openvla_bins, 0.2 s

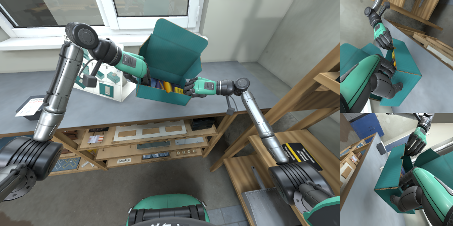R 86 -88 555, -52 12 85, -84 -23 -49, 4, tips 15 35 123, 20 53 126, 5 55 126, -12 57 120, -27 55 109. L -124 -127 463, -11 17 98, -99 -7 -10, 5, tips 15 -34 124, 21 -55 123, 5 -54 126, -12 -55 121, -27 -55 109. Base. Head -4 40. Camera 1256, 1 -64 -76

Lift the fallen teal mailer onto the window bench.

128 126 124 120 144 112 0 128 128 128 128 128 128 128 128 128 128 128 128 128 128 128 122 137 138 120 144 113 1 128 128 128 128 128 128 128 128 128 128 128 128 128 128 128 128 128 128 128 128
